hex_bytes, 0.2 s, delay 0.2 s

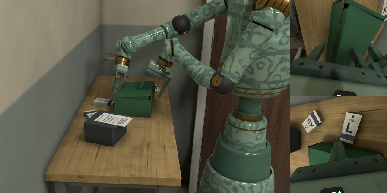R -119 476 1334, -23 92 -32, -21 27 94, 0. L 39 460 1322, -39 92 3, -91 -39 10, 80. Base. Camera 542, 1 35 94, 100 -3 0

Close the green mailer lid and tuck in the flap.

800800800800800800F598017E083980080080045B800800800
